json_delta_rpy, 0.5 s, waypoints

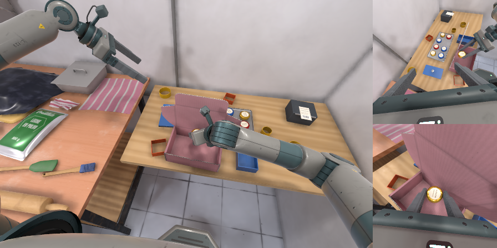R 551 39 120, 53 33 -78, 53 -85 0, 55. L 648 289 349, 32 -56 -76, -87 -49 0, 128. Base. Head 10 51. Camera 131 15 705, 62 11 -78, 17 -98 0

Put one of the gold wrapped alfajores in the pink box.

{"right": {"position": {"x": -0.5, "y": 0.7, "z": -39.4}, "grip": 0.41}, "left": {"position": {"x": 0.1, "y": 0.1, "z": 0.0}}}
